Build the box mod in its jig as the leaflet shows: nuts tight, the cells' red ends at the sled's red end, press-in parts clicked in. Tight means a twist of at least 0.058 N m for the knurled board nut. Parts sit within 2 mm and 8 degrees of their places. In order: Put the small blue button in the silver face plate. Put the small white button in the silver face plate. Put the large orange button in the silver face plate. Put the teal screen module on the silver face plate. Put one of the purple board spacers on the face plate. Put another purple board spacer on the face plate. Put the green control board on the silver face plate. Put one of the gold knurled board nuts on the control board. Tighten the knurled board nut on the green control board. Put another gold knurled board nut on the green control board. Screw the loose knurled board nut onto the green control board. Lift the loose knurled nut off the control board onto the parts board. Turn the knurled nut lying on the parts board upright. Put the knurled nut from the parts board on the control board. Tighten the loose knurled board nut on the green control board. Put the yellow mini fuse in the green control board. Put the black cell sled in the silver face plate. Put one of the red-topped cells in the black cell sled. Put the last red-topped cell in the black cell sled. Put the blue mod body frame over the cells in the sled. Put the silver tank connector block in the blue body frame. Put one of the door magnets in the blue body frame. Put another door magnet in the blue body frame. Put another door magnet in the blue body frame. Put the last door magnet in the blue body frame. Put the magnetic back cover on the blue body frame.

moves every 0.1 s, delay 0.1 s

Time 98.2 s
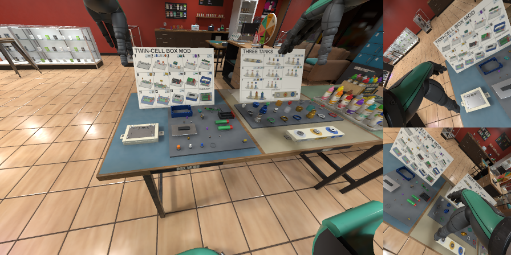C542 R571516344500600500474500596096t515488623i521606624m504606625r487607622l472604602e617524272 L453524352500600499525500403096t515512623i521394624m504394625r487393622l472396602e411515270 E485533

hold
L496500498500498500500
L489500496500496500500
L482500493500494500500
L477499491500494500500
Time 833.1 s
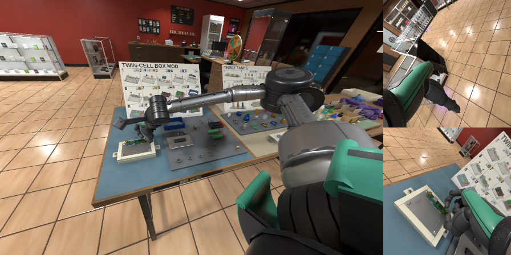C536 R460588347496600503438495578002t509534606i527558608m507544572r491541565l479540558e561521330 L366524246500600499595500470096t515512623i521394624m504394625r487393622l472396602e391525169 E460530

Rt502506499i497494499
Rt505507499i496493498
Rt505504500
Rt505503499i498496498
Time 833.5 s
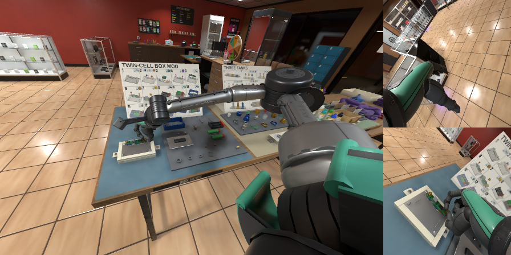C536 R460588347496600504438494578000t510538606i525553608m507544572r491541565l479540558e561521330 L366524246500600499595500470096t515512623i521394624m504394625r487393622l472396602e391525169 E460530

Ri497497497
Rt505503498i496497497
Rt505503498
Rt505503498i497496498
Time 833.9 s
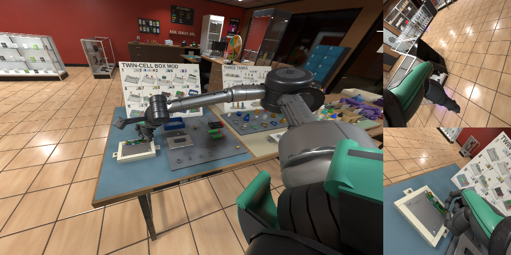C536 R460588347496600503438494578000t513537606i522555608m507544572r491541565l479540558e561521330 L365524246500600499595500470096t515512623i521394624m504394625r487393622l472396602e391525169 E460530

Rt505504498i497496498
Rt505504498
hold
Rt503499500i500501500
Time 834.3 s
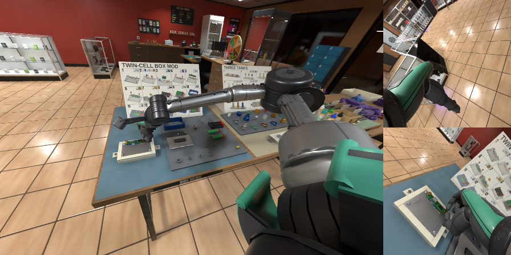C536 R460588347496600504438494578000t517536606i519556608m507544572r491541565l479540558e561521330 L366524246500600499595500470096t515512623i521394624m504394625r487393622l472396602e391525169 E460530

Rt502498499i499504499
Rt502497499i500505499
Rt498498500i501504500
Rt494499500i505501500
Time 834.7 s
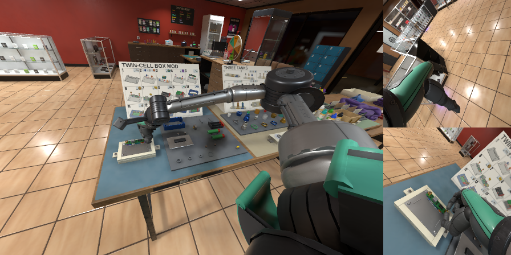C536 R460588347496600503438495578003t519534605i518560607m507544572r491541565l479540558e561521330 L365524246500600499595500470096t515512623i521394624m504394625r487393622l472396602e391525169 E460530

Rt491501500i508498500
Rt491502500i508496500
Rt496503500i504495500
Rt501504499i499494499
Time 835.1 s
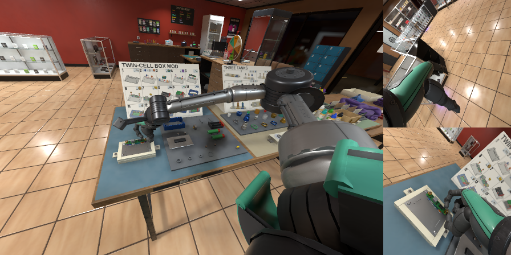C536 R460588347496600503438495578001t509535605i527557607m507544572r491541565l479540558e561521330 L366524246500600499595500470096t515512623i521394624m504394625r487393622l472396602e391525169 E460530

Rt504506499i496494498
Rt505505499i496495498
hold
Rt504503499
